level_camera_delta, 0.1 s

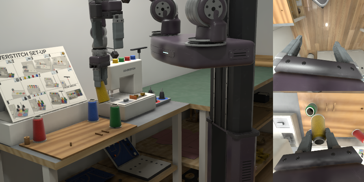R -167 325 1581, -1 100 0, -45 -1 -90, 42. L -88 105 1089, 0 100 0, 63 0 -78, 94. Base. Camera 537, -1 23 97, 100 3 0

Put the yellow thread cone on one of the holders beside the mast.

R532497543500496500493 L499500500 B500500500
